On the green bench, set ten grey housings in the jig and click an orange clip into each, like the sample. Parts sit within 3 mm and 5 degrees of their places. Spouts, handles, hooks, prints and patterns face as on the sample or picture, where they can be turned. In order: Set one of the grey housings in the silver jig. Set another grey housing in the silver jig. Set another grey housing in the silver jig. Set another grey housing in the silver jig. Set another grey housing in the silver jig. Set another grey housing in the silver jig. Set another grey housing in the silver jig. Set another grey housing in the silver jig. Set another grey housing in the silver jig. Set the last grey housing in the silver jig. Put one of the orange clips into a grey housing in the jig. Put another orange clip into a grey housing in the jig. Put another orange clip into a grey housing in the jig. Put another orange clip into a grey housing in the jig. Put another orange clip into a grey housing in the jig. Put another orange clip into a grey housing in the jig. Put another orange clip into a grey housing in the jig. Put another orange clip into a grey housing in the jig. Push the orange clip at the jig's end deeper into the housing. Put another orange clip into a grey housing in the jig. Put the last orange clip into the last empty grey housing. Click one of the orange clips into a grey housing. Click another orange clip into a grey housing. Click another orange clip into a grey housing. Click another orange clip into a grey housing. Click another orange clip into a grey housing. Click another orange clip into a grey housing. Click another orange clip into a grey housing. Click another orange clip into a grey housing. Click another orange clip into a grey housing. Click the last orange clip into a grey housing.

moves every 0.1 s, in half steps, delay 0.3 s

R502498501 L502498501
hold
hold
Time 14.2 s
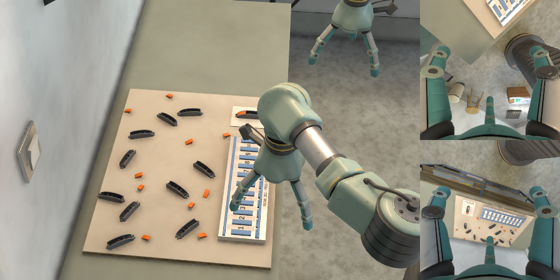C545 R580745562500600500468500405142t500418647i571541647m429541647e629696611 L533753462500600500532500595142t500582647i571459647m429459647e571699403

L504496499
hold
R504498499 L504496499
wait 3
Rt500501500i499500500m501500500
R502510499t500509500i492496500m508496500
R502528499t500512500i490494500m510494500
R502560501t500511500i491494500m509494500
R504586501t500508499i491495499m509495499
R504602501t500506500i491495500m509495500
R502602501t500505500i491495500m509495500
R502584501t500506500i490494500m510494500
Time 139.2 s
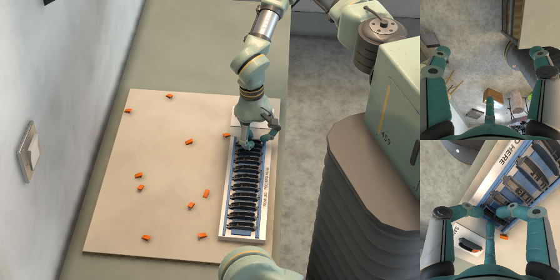C545 R530813560508599489400508498026t500479632i518510633m482511633e557722620 L515753377500600500469500595142t500582647i571459647m429459647e581699353

R443484551509586494500m500499500
R435492559511598493500
R434496562511602495500
R434498562511602495500
R434498562511602495500
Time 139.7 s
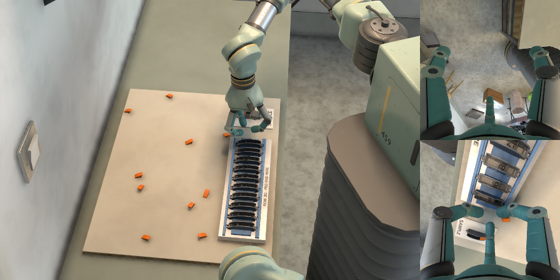C545 R523808566507599490406510533026t500479632i518510633m482511633e560721621 L515753377500600500469500595142t500582647i571459647m429459647e581699353

R432498562509602495500
R431496560510604497500
R431496560510604497500
R434496562510604497500
R434496562508602500500
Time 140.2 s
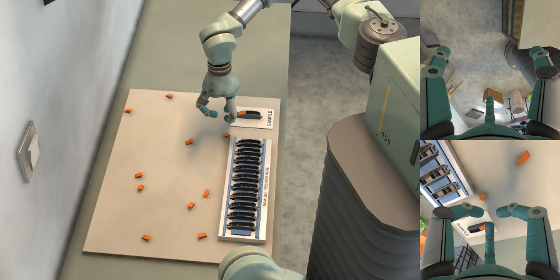C545 R507808580505600493457509590026t500479632i518510633m481510633e558721621 L515753377500600500469500595142t500582647i571459647m429459647e581699353

R434498562508602500500
R433496560509602502500e454494477 Le497500503
R433498560506604500500
R431496560507604502500
R437502557507598502500
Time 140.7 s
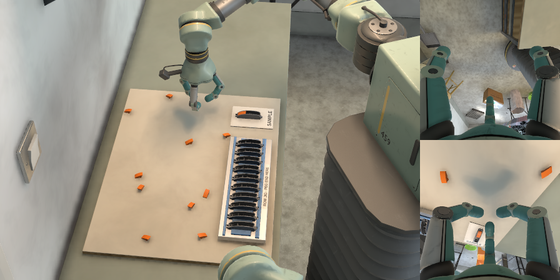C545 R491808595503600496540502592026t500479632i518510633m481510633e550721617 L515753377500600500469500595142t500582647i571459647m429459647e581699353

R447514548505584503500
R461524538505564503500
R475526523502540501500
R491520511502520501500
R499510502
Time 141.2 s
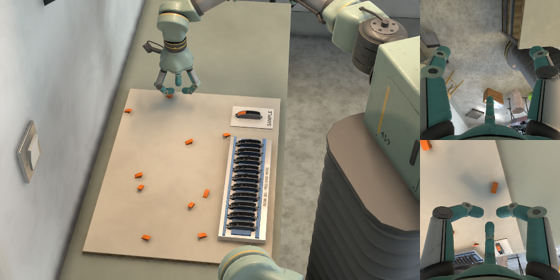C545 R478809607501600499589500547026t500479632i518510633m481510633e542720612 L515753377500600500469500595142t500582647i571459647m429459647e581699353

hold
hold
hold
R501506498t500502500i499499500m502499500
R501518498i498499499m503499499
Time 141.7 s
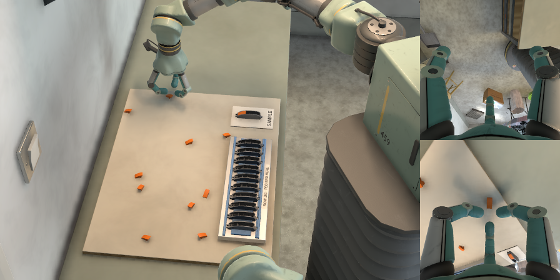C545 R474814610500600500596500529026t500479632i518510633m481510633e538722610 L515753377500600500469500595142t500582647i571459647m429459647e581699353

R501524498
R504522499
R503514497i498499499m502499499
R503508497i499500500m501500500
R501502498i499499500m501499500
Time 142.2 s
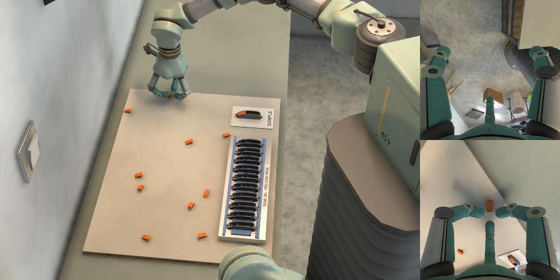C545 R474817610500600500596500530022t500481632i516510632m484509632e536724609 L515753377500600500469500595142t500582647i571459647m429459647e581699353

Rt500501499m501499500
hold
Ri499499500
Rt500501501i500500501m499501501
hold
Rt500500501
